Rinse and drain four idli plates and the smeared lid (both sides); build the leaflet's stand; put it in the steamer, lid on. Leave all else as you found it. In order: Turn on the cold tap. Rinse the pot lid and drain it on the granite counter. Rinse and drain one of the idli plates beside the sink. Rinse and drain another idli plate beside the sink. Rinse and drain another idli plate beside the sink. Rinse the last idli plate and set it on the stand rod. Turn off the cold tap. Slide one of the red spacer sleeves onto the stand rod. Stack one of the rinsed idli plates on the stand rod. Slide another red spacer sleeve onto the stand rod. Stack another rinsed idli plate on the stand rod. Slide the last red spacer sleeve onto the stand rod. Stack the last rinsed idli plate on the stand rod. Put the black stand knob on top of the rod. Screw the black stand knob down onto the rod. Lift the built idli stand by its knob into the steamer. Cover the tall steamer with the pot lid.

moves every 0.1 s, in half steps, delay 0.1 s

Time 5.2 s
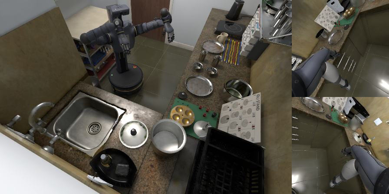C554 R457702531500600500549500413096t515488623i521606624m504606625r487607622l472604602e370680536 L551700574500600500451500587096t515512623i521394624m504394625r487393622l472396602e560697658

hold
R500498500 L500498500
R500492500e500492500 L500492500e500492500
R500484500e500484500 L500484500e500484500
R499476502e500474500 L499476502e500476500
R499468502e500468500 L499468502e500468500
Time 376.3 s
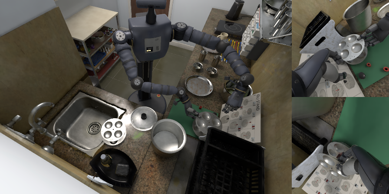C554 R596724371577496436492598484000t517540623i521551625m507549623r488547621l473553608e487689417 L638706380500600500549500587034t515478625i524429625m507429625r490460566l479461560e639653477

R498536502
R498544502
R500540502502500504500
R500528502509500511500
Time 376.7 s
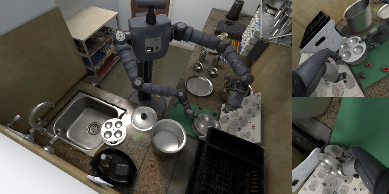C554 R596732371577497436491598484000t516540623i521551625m507549623r488547621l473553608e489691420 L638706380500600500549500587034t515478625i524429625m507429625r490460566l479461560e639653477

R500516500515500519500
R500510500518500523500
R500510500520500525500
R500510500520500525500
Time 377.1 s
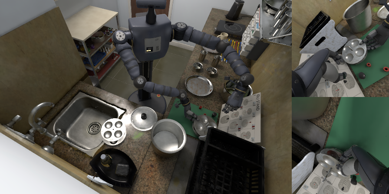C554 R596736371576517437475597496000t516540623i521552625m507549624r488547621l473553608e493687419 L638706380500600500549500587034t515478625i524429625m507429625r490460566l479461560e639653477

R500510500520500523500
R500506500513500515500m498489494
hold
Ri497478488m498488492
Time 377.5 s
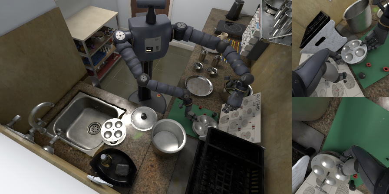C554 R596738371573531440465593505000t516540623i522552625m508550624r487547621l473553608e498683420 L638706380500600500549500587034t515478625i524429625m507429625r490460566l479461560e639653477

Rm497487491
hold
Rm500491495r501495497
Rm501493496
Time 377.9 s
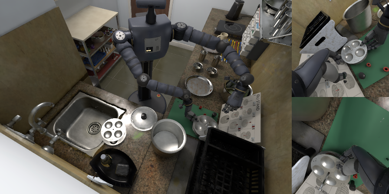C554 R596738371573531439465594505000t516540623i522552625m503550624r487548622l473553608e498683420 L638706380500600500549500587034t515478625i524429625m507429625r490460566l479461560e639653477

hold
R500502500t499530484i498482491m501495497r502495498 L496502502
Rt498512495i499493497m500498499r501498499 L478514524502508500500
Rt500499500i501500500m499500500r500501500l500501500 L454528551504518498500
